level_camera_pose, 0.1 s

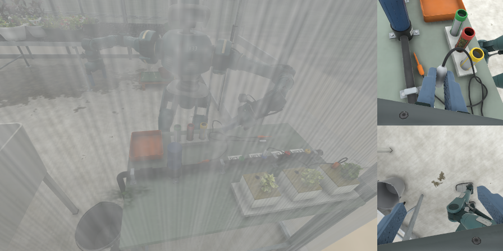R -536 514 1042, 0 100 0, 24 0 97, 110. L 181 461 560, -68 73 11, 22 6 97, 13. Base. Camera 644, 4 63 77, 100 -6 0
R366629510500600500524500597110 L545615390432573511522506597013 B500500500

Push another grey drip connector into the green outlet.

L549616389424564494495504600000
